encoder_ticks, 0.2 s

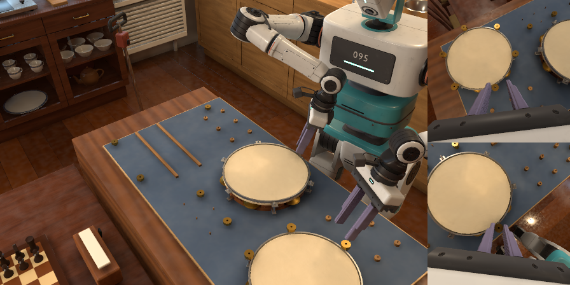R joints 110 9 -108 121 -84 83 -16, 320 -60 81, 15 -23 -96, -84 -55 0, 24. L joints 106 58 -108 106 -90 61 -161, 536 238 116, 35 -20 -91, -50 -86 0, 44. Torso joints 385. Base. Camera 1224 536 953, -52 -58 -62, -72 69 -5
3305,2155,817,3427,1095,2991,1869,24,3257,2705,818,3255,1019,2737,212,44,385,0,0,2048

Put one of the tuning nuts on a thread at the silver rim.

3301,2154,813,3428,1089,2988,1871,14,3257,2706,818,3255,1019,2737,212,44,385,0,0,2048
